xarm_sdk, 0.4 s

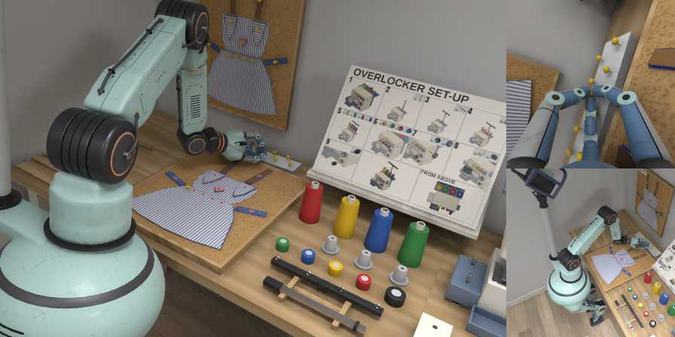R 610 -16 28, 83 -47 -31, -27 16 -95, 5, tips 0 -9 146, 10 6 146, -10 5 146. Base. Camera -525 -574 668, 78 40 -49, 50 -86 9
arm.set_servo_cartesian([609.6, -15.9, 27.8, -108.1, 0.2, -119.6])
arm.set_gripper_position(30)
arm.move_thumb(0.0, -9.3, 146.5)
arm.move_index(9.8, 5.8, 146.3)
arm.move_middle(-9.6, 5.4, 146.2)
base.move(0.0, 0.0, 0.0)

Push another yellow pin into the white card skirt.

arm.set_servo_cartesian([609.6, -15.9, 25.7, -108.1, 0.2, -119.6])
arm.set_gripper_position(0)
arm.move_thumb(0.0, -2.2, 143.1)
arm.move_index(-0.3, 0.4, 140.1)
arm.move_middle(0.4, 0.3, 140.9)
base.move(0.1, 0.0, 0.0)
